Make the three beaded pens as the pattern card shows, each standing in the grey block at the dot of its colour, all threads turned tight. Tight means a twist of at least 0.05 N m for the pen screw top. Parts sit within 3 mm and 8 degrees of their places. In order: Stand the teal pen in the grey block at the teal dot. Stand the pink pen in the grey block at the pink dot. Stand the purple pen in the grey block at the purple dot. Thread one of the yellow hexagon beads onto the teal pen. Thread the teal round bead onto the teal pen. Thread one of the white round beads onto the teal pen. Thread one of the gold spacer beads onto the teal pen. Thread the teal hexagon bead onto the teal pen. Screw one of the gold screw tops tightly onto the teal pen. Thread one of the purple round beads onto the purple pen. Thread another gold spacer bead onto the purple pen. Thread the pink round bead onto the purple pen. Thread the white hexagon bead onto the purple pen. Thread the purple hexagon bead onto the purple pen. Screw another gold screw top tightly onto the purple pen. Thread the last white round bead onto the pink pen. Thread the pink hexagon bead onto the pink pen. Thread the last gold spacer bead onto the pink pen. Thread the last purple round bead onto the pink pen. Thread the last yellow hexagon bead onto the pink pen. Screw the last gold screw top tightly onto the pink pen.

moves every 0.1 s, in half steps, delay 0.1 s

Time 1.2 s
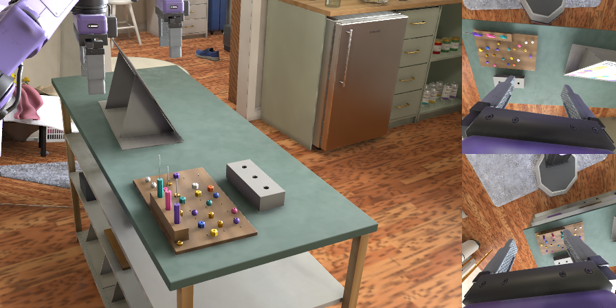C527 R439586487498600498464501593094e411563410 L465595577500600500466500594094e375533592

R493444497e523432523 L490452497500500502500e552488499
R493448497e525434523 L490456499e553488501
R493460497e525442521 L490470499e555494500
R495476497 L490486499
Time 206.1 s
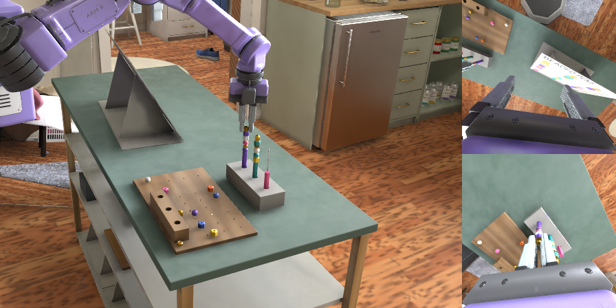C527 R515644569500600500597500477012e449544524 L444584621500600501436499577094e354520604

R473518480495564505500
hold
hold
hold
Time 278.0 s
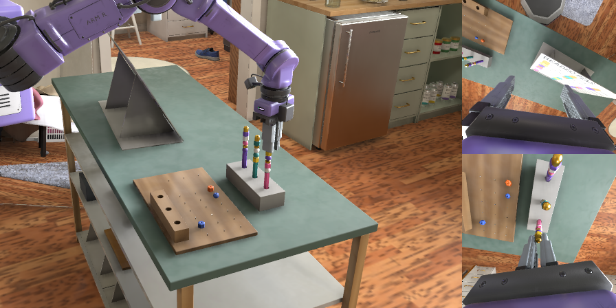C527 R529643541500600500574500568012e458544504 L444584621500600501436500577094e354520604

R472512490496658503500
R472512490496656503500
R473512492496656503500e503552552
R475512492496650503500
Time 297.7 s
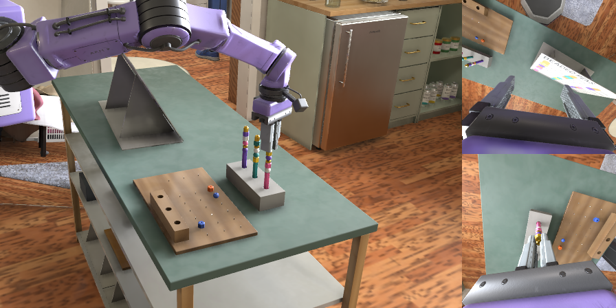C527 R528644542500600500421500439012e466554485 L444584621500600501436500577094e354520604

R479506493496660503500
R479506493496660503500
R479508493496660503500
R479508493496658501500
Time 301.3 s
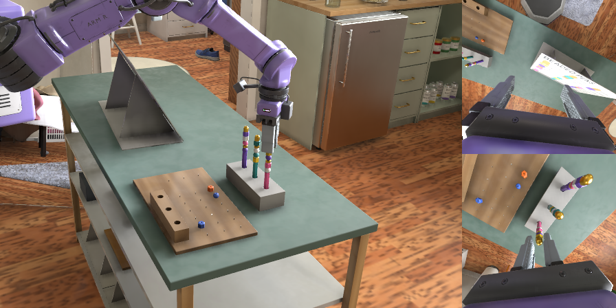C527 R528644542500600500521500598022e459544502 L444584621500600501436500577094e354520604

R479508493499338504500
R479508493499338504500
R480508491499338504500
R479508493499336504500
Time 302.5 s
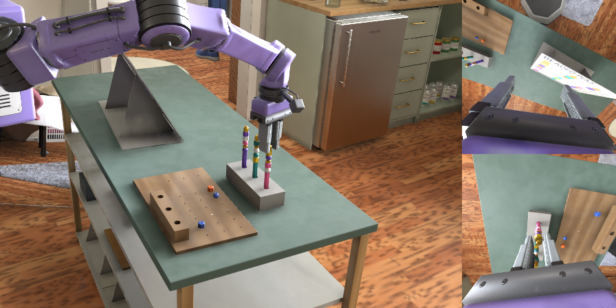C527 R528644542500600500437500422022e466555484 L444584620500600501436500577094e354520604

R481504497500336502500
R481506495500336502500e518560538
R481504497498334502500e514558538
R481504497498344502500
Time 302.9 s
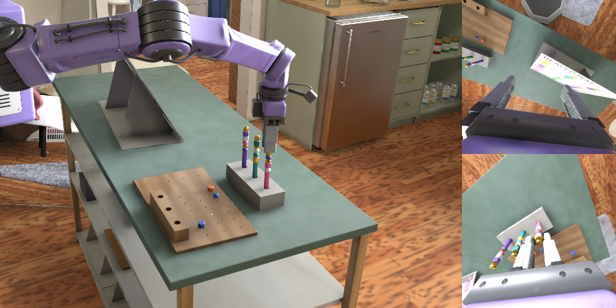C527 R528644542500600500521500402022e467559480 L444584621500600501436500577094e354520604

R479504497498384502500
hold
hold
R480504499498488502500
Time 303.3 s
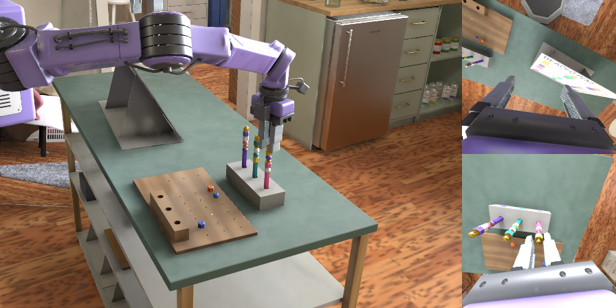C527 R528644542500600500572500430022e468563478 L444584621500600501436500577094e354520604

hold
hold
hold
R480504499498546502478
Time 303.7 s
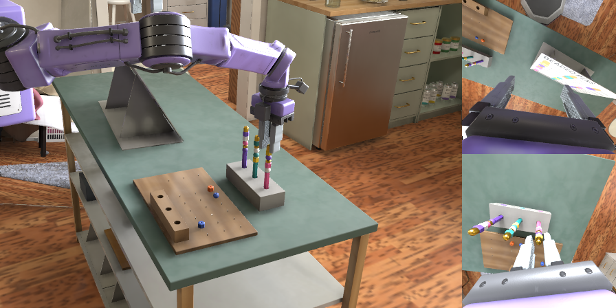C527 R528644542500600500573500432022e468563478 L444584621500600501436500577094e354520604

R477504497498594500500
R479504497498634500500
R479504497496648501500e503504574
R479504497496654501500e503506574
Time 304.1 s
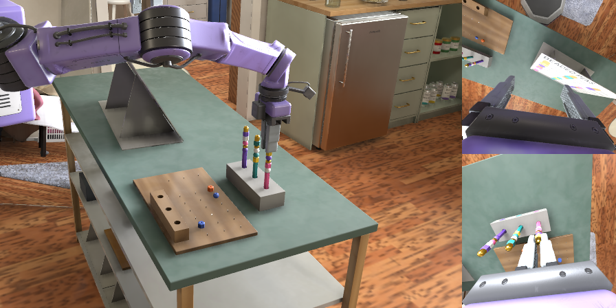C527 R528644542500600500531500405012e467561479 L444584620500600501436500577094e354520604

R481504495496656503500
R481504495496656501500
R481504495496656501500
R479506495496656501500
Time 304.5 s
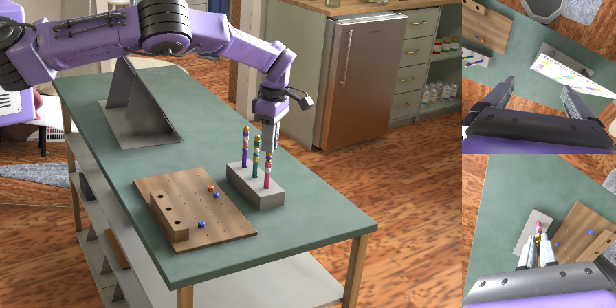C527 R528644542500600500447500415012e466557482 L444584621500600501436499577094e354520604

R479506493496656501500
R479506493496656501500e501516575
R479506493496656501500
R479506493496656503500
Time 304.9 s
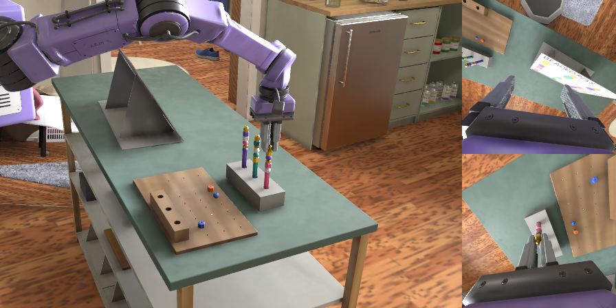C527 R528644542500600500401500487012e465552487 L444584621500600501436500577094e354520604

R479508493496656503500
R479508493496656503500
R479508493496656501500
R478508491496658501500
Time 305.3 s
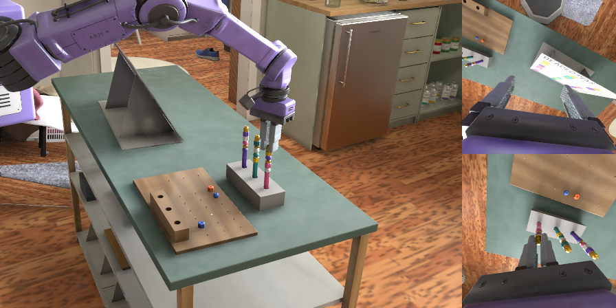C527 R528644542500600500426500567012e463548492 L444584621500600501436499577094e354520604

R478508491496658503500e500536571
R478510491496658503500e500540569
R477510491496658503500e503544566
R477510491496658503500
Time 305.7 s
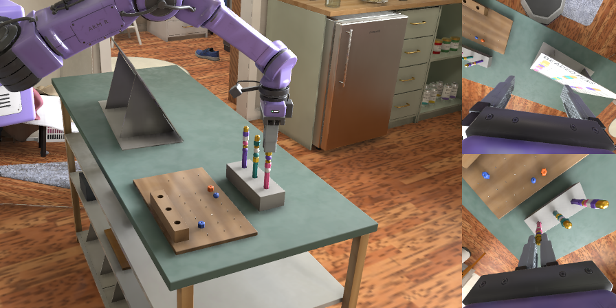C527 R528644542500600500505500600013e460545499 L444584621500600501436499577094e354520604

R477510491496658503500
R476510489496658503500
R478512489496658503500
R478512489496658503500
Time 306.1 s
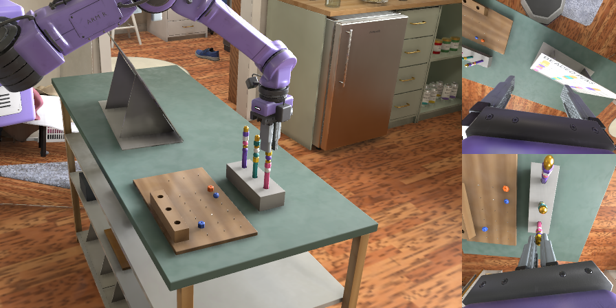C527 R528644542500600500580500560012e458543505 L444584621500600501436500577094e354520604

R478512489497658505500
R478512489497648505500
R478512489497634505500
R478512489496614503500
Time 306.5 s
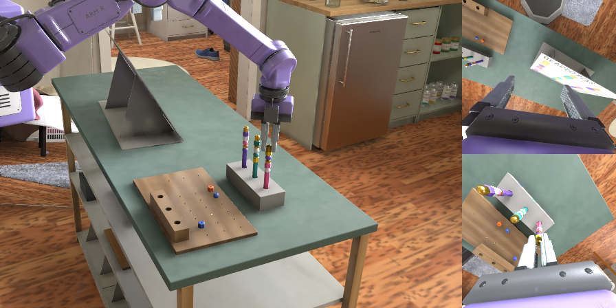C527 R528644542500600500596500472013e455543514 L444584621500600501436500577094e354520604

R478512487496594503500
R478512487498562502500
R478512487499534504500
hold
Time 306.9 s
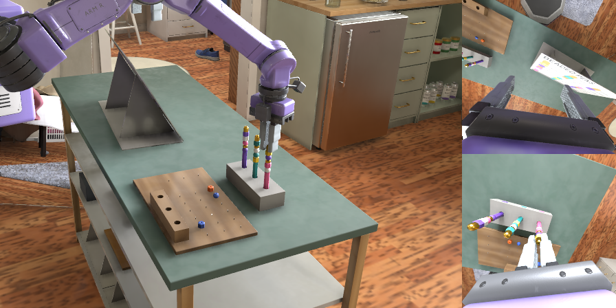C527 R528644542500600500578500437012e453544517 L444584621500600501436500577094e354520604

hold
hold
hold
R478512487499502504540
R478512487499502504540
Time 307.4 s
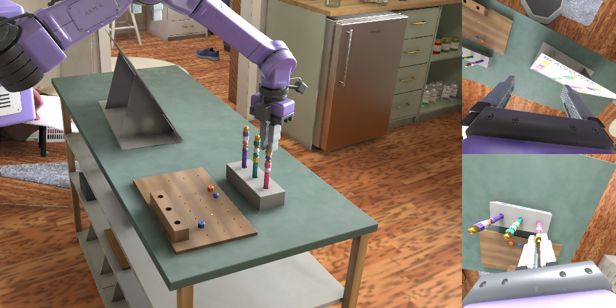C527 R528644542500600500575500434012e453544517 L444584621500600501436500577094e354520604

R480512487499502504540
R480510489499502504513
hold
R478512489
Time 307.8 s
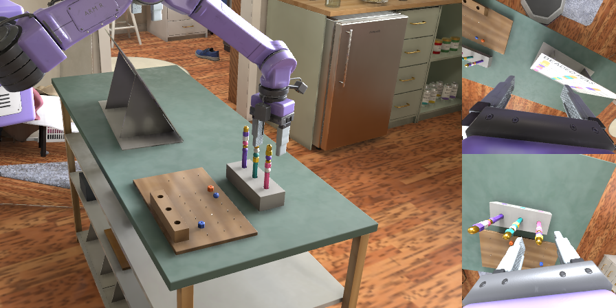C527 R528644542500600500575500434061e453544517 L444584621500600501436500577094e354520604

R478506489
R478498487
R478478489
R476458489
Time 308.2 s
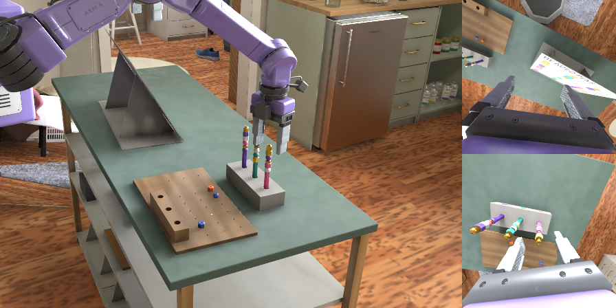C527 R528643542500600500575500434061e453543517 L444584621500600501436500577094e354520604

R470438502
R457426524
R447428542e490518540
R442438549497500507500e482530559
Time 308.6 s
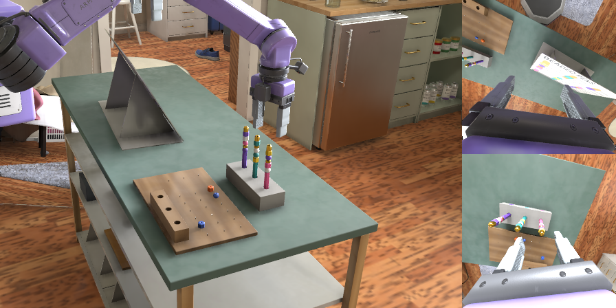C527 R527631545501600501575500434061e450538516 L444584620500600501436499577094e354520604

R443456542e486544569
R452472529e495554563
R460490514e509558547
hold
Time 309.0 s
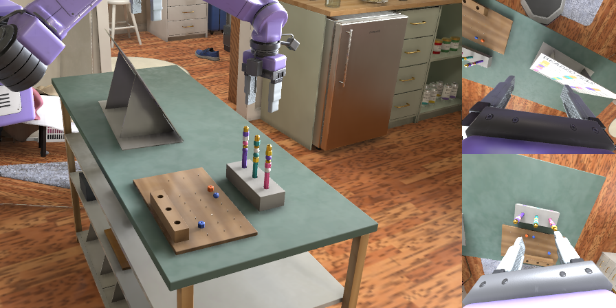C527 R522620555501600500576499434061e440535526 L444584621500600500436500577094e354520604

R474512490
hold
hold
hold
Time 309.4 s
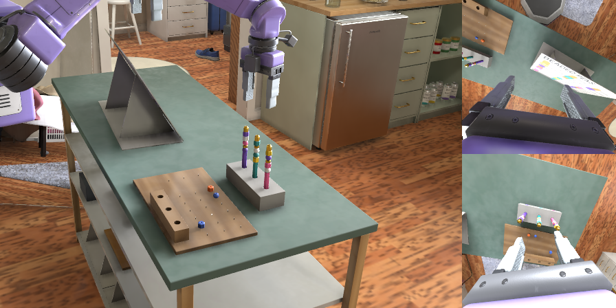C527 R521619556500600500576500435061e439535527 L444584620500600501436499577094e354520604

hold
hold
hold
hold
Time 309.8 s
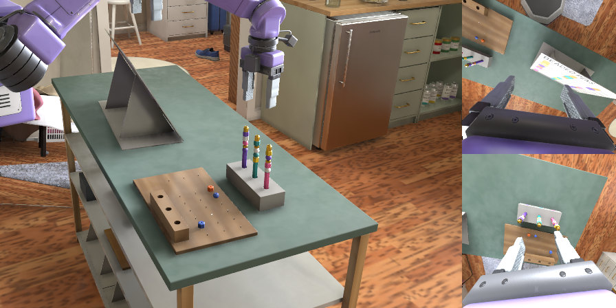C527 R521619556500600500576500434061e439535527 L444584621500600501436500577094e354520604

hold
hold
hold
hold
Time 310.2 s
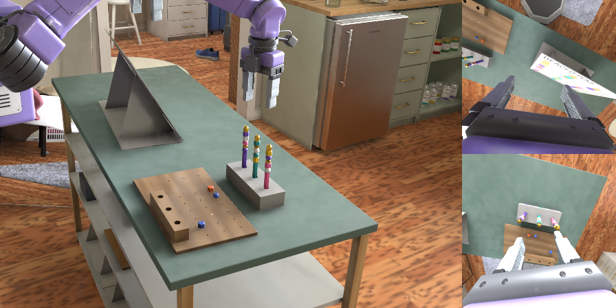C527 R521620555500600500575500434061e439535527 L444584621500600501436500577094e354520604

done
